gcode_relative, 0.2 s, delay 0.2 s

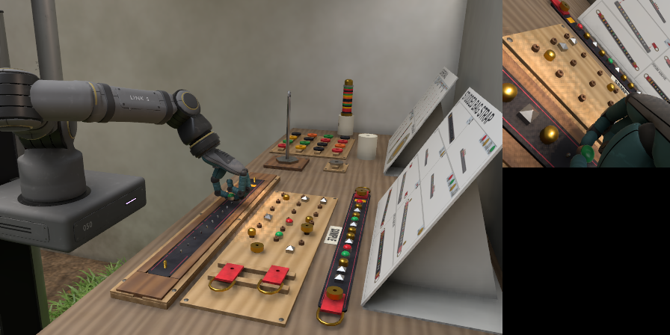R 451 79 806, 0 0 -100, 100 2 0, 4, tips 15 26 91, 15 48 92, 5 37 56. Base. Camera 778 -741 1140, -32 91 -28, 94 33 1

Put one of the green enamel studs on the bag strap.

G91 G1 X-0.2 Y4.1 Z-3.2 A0.0 B0.0 C0.0 S0.9
